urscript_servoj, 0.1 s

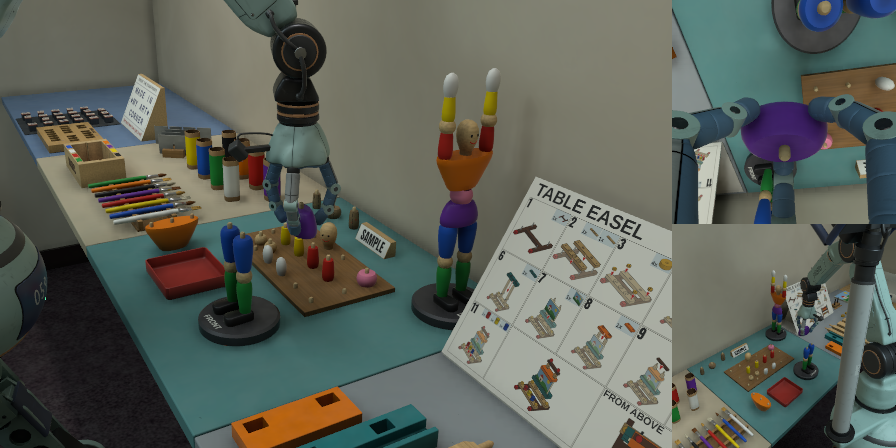R joints 4 26 108 0 39 -75, 463 -35 195, 0 -1 -100, 33 94 0, 44, tips 0 -30 146, 26 15 147, -27 15 147. Torso joints 287. Base. Camera 318 -963 593, 20 90 -40, 98 -20 2
servoj([0.0702, 0.4478, 1.8769, 0.0051, 0.6885, -1.3088])
rq_move(176)
set_thumb([0.000, -0.030, 0.146])
set_index([0.026, 0.015, 0.147])
set_middle([-0.027, 0.015, 0.147])
set_torso([0.287])
set_base([0.000, 0.000, 0.0000])

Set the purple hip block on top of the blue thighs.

servoj([0.0459, 0.2970, 2.0307, 0.0088, 0.7038, -1.4179])
rq_move(202)
set_thumb([0.000, -0.027, 0.146])
set_index([0.020, 0.014, 0.145])
set_middle([-0.019, 0.010, 0.145])
